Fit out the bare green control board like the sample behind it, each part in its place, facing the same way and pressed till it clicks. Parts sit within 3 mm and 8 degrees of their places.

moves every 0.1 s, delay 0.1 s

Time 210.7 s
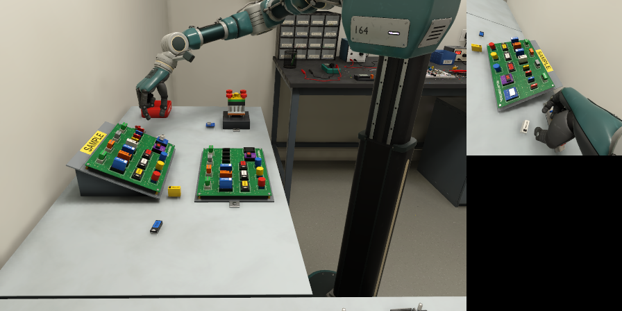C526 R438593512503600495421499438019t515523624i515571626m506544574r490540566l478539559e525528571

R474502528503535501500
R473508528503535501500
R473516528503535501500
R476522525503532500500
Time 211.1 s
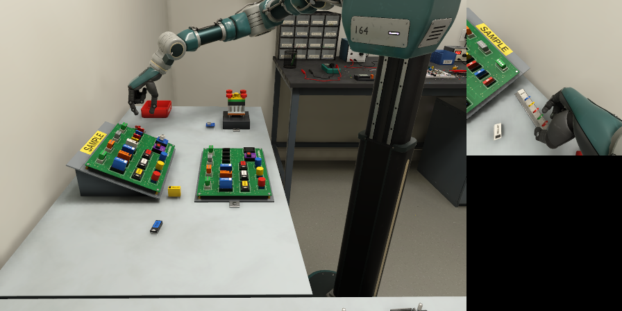C526 R427595524500600497401499484019t515523624i515571626m506544574r490540566l478539559e523529570

R480525521503527500500
R487522514503518500500
R494516507502510500500
R499508503
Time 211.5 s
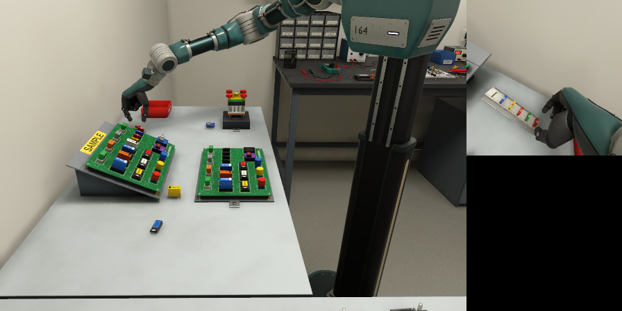C526 R419604532500600500401500517019t515523624i515571626m506544574r490540566l478539559e517534564

hold
R502500500
hold
hold
R502502499
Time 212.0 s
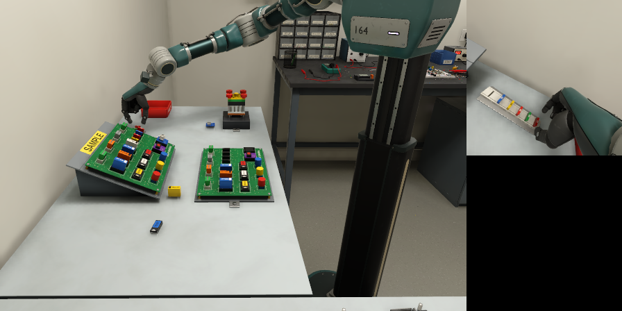C526 R418606533500600500402500518019t515523624i515571626m506544574r490540566l478539559e517536563

R503505498
R503507498
R502507499
R502506500
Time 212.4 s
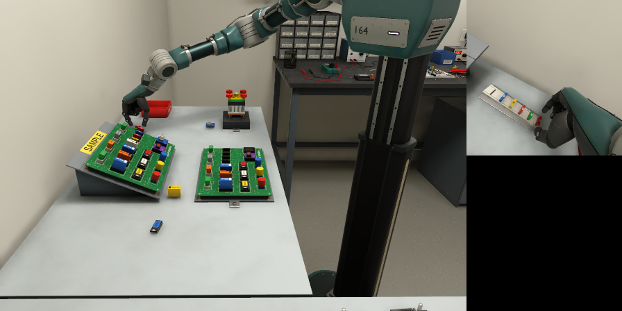C526 R419608532500600500402500518019t515523624i515571626m506544574r490540566l478539559e517537563

R502504500
hold
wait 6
Rt500504500i500495500
hold
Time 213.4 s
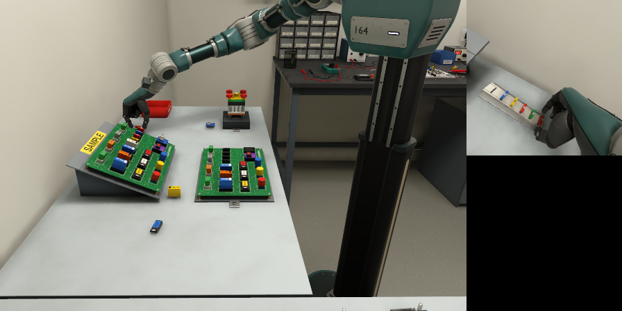C526 R419610533500600500402500518019t515523624i515571626m506544574r490540566l478539559e517538562

Rt500504500i500495500
Rt500503500i500495500
Rt500503500i500495500
Rt500503500i500494500
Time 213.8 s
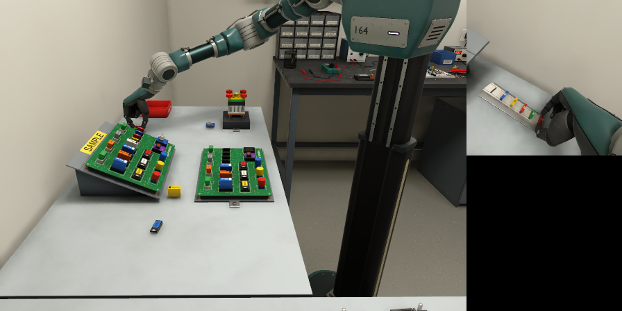C526 R419610533500600500402500518011t515528624i515565626m506544574r490540566l478539559e517538562

Rt500503500i501494500
Rt500499500i500498499
Rt501504499i501494498m500500499
Rt501509498i501491497m500500497r500500497l501501498
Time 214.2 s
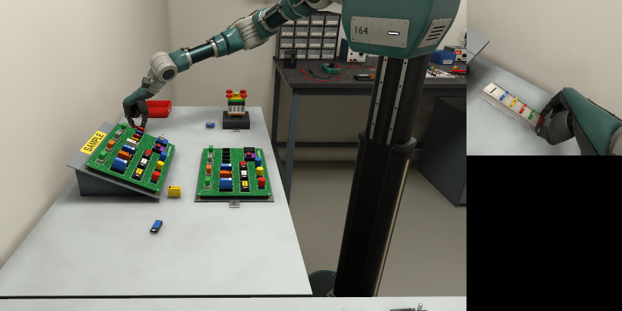C526 R419610533500600500402500518008t515529624i515561626m506544574r490540566l478539559e517538562

Rt501513497i502489497
Rm500500497r500500497l501501497
R502496499i502488496m500500497r500500497
R501491499m500500497r500500497l500500498
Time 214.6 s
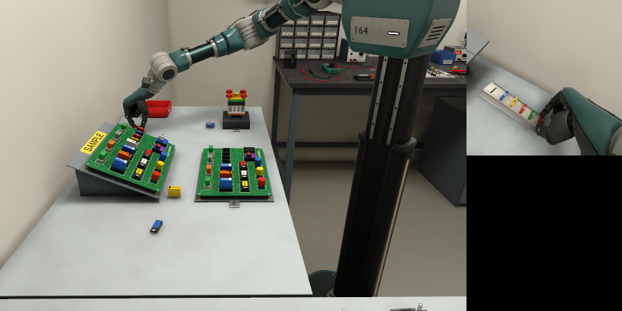C526 R419610533500600500402500518006t515531624i516560626m506544571r490540563l479540557e517538562

R502484499m500500497r500500497l500500498e498488505
R504476498500497500500
R509472495500490500500m500500497r500501497l500501498
R517474489500481500500
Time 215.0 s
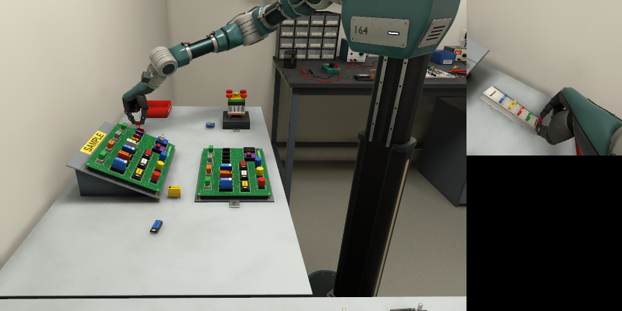C526 R419604532500600500401500517006t515530624i516559626m506544568r490540560l479540554e517534564

R523480485500473500500m500500497l500501498
R527488481500468500500m500500497r499501498l500501498
R529494479499465500500e515494510
R530498478499464500500e515501507
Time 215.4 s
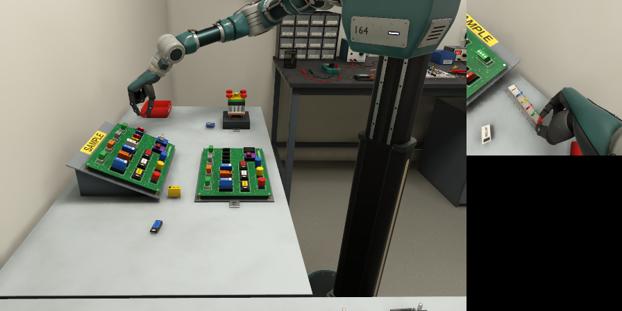C526 R427596526500600501401500483006t515530624i516559626m507544564r490541557l478542552e523528570

R530499479500463500500e513507503
R530500478500463500500e510511500
R530500477499463500500e504509498
R530500477499463500500
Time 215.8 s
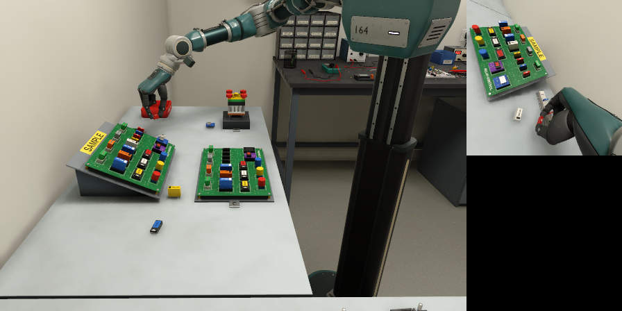C526 R439596518499600501423500437006t515530624i516559626m507544563r490542556l478542551e528530572

R530499478500462500500
R531500478500462499500
R530500478500463499500
R530500478500463499500t502512496m500501500r500501500
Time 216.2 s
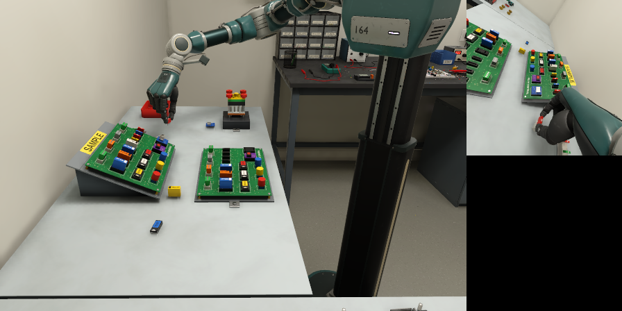C526 R451596509499600500465500406006t515530624i516559626m507544563r490542556l478542551e528532571

R530499478500463500500e482494494
R530499478500463500500e479491493
R530500478500463500500e476489491
R530500478500463499500e474488489
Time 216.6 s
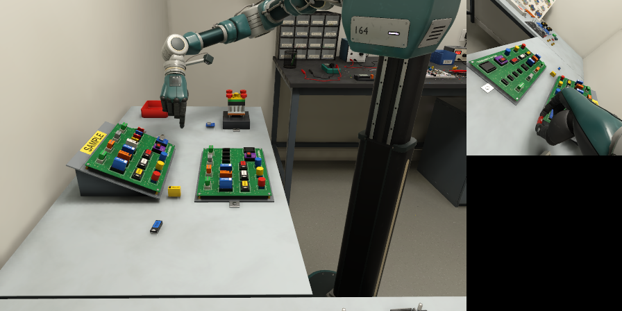C526 R463596500499600500516500401007t515531624i516559626m507545563r490543556l478542551e521530569

R531500478500464499500e472487487
R530499478500464500500
R530499479499463500500
R530499479499463500500
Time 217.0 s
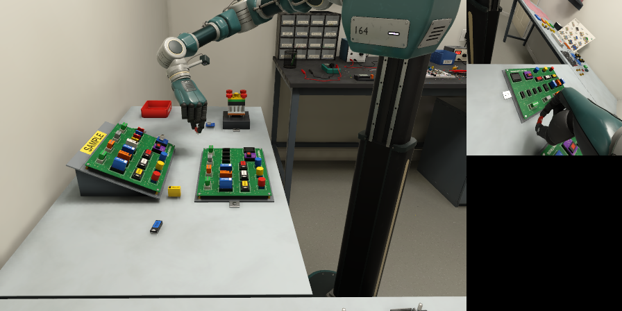C526 R475596491499600500563501423007t515531624i516559626m507545563r490543556l478542551e510524564

R531501479500464499500
R530503478500464500500
R528507478500466500500e491533472
R526514481500469500500
